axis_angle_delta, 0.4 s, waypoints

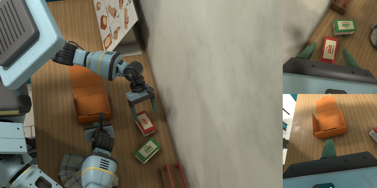R 382 -71 880, 5 74 -67, 100 -6 0, 0. L 605 -70 869, 12 -62 -78, -98 -19 -1, 85. Base. Camera 246 -793 2281, 22 49 -84, 95 -30 7

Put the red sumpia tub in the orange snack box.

right position: 0.0 0.0 0.0; rotation: 0.07 0.52 -0.85 0.2
left position: -0.4 -1.3 -4.9; rotation: -0.04 -0.18 -0.98 0.4
base: 0.0 0.0 0.0
